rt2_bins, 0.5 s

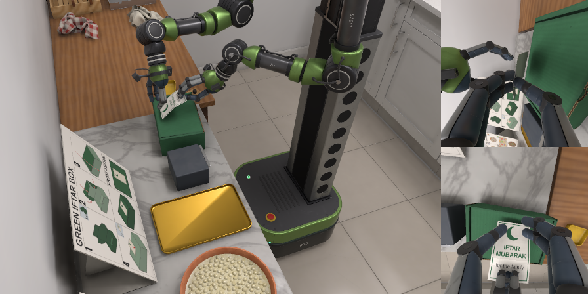R 589 -14 977, 13 -4 -99, 15 -99 6, 23, tips 0 -21 146, 12 20 146, -12 20 146. L 498 -6 986, 93 -10 -34, -34 4 -94, 0, tips 0 6 144, 12 -5 146, -12 -6 146. Base. Camera 753 1055 1837, -24 -65 -72, -94 35 0

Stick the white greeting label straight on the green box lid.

0 124 128 121 128 128 128 207 128 128 128 128 128 128 128 128 128 130 129 120 128 128 126 255 128 128 128 128 128 128 128 128 128 128 128 128
